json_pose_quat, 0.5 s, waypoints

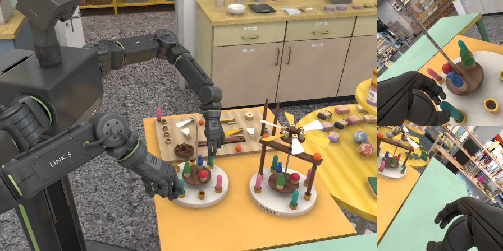R 454 -251 334, 0 0 -100, 99 17 0, 30, tips 12 18 104, 20 61 105, 6 60 105, -8 34 55, -18 33 50. L 468 229 100, -2 -3 -100, -41 91 -2, 16, tips 13 -28 103, 20 -58 105, 5 -56 104, -8 -34 55, -18 -33 49. Base. Camera 668 -802 909, -22 80 -56, 97 26 -1
{"right": {"position": [0.454, -0.251, 0.334], "rotation": [0.001, 0.644, 0.765, -0.002], "gripper": 0.030, "thumb": [0.012, 0.018, 0.104], "index": [0.020, 0.061, 0.105], "middle": [0.006, 0.060, 0.105], "ring": [-0.008, 0.034, 0.055], "little": [-0.018, 0.033, 0.050]}, "left": {"position": [0.468, 0.229, 0.100], "rotation": [0.011, 0.210, -0.978, 0.011], "gripper": 0.016, "thumb": [0.013, -0.028, 0.103], "index": [0.020, -0.058, 0.105], "middle": [0.005, -0.056, 0.104], "ring": [-0.008, -0.034, 0.055], "little": [-0.018, -0.033, 0.049]}, "base": [0.000, 0.000, 0.000]}

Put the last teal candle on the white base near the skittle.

{"right": {"index": [0.020, 0.060, 0.105], "ring": [-0.009, 0.034, 0.055], "little": [-0.017, 0.033, 0.050]}, "left": {"position": [0.467, 0.227, 0.107], "rotation": [0.002, 0.210, -0.978, 0.000], "gripper": 0.021, "thumb": [0.012, -0.023, 0.105], "index": [0.020, -0.057, 0.105], "middle": [0.005, -0.057, 0.105], "ring": [-0.008, -0.034, 0.056], "little": [-0.018, -0.032, 0.050]}}
